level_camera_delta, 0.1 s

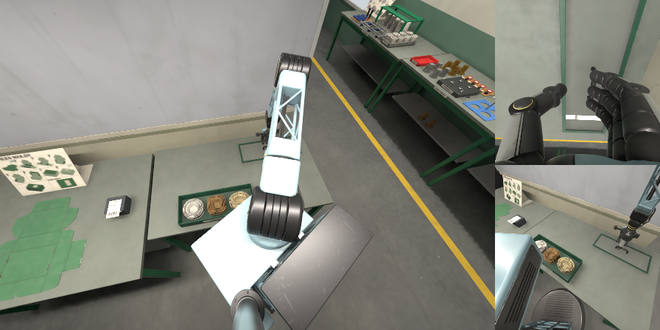R 154 1061 850, -1 100 0, -20 0 98, 38, tips 0 -32 176, 30 30 178, 0 29 178, -30 29 178. Base. Camera 1184, 0 85 53, 100 0 0

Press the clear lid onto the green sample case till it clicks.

R519507537500501499499t500500500i500500500m500500500r500500500
